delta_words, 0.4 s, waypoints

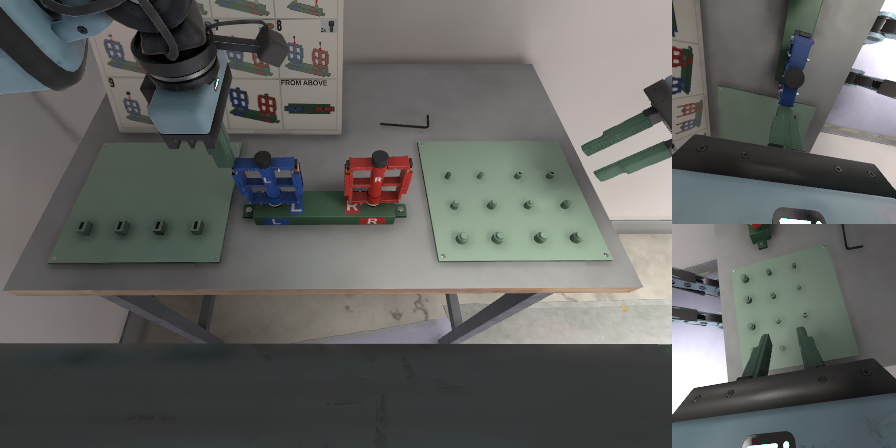R 370 346 303, -61 79 0, -1 0 100, 36. L -143 313 279, -1 100 1, 1 1 -100, 0. Base. Head 0 60. Camera 441, 0 87 50, 100 0 0

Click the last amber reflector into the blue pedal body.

R right 0 L down 10 tipaway 0 B500500500 E500500
